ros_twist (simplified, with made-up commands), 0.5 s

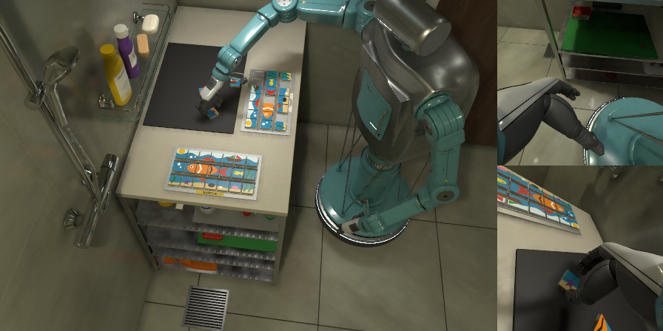R 663 -279 846, 0 0 -100, 95 32 0, 44, tips 15 17 124, 21 76 126, 4 77 125. L 213 190 472, -42 -51 -75, -87 -3 50, 96, tips 15 12 123, 21 -106 124, 4 -106 125. Base. Camera 882 861 2219, -17 -52 -84, -95 31 0

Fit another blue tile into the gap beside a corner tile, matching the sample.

right_twist: {linear: {x: 0.001, y: 0.000, z: -0.018}, angular: {x: 0.00, y: 0.00, z: -0.02}}
right_gripper: {position: 0.048}
right_thumb: {thumb_x: 0.000, thumb_y: -0.004, thumb_z: 0.000}
right_index: {index_x: 0.000, index_y: 0.004, index_z: 0.000}
right_middle: {middle_x: 0.000, middle_y: 0.005, middle_z: 0.000}
left_twist: {linear: {x: 0.000, y: 0.000, z: 0.000}, angular: {x: 0.00, y: 0.00, z: 0.00}}
left_gripper: {position: 0.096}
left_thumb: {thumb_x: 0.000, thumb_y: 0.000, thumb_z: 0.000}
left_index: {index_x: 0.000, index_y: 0.000, index_z: 0.000}
left_middle: {middle_x: 0.000, middle_y: 0.000, middle_z: 0.000}
cmd_vel: {linear: {x: 0.000, y: 0.000}, angular: {z: 0.000}}
